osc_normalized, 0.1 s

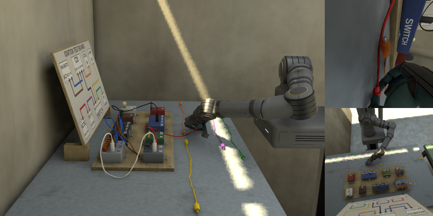R 404 -80 4, -39 -67 -64, 86 -51 0, 3, tips 15 27 90, 16 49 91, 5 36 62. Base. Camera 536 1353 470, 1 -97 -26, -100 -1 1

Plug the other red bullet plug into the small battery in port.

[0.000, 0.000, 0.000, 0.000, 0.000, 0.000, 1.00, 0.004, 0.019, -0.010, 0.002, -0.015, -0.013, 0.000, 0.000, -0.006, 0.000, 0.000, 0.000]
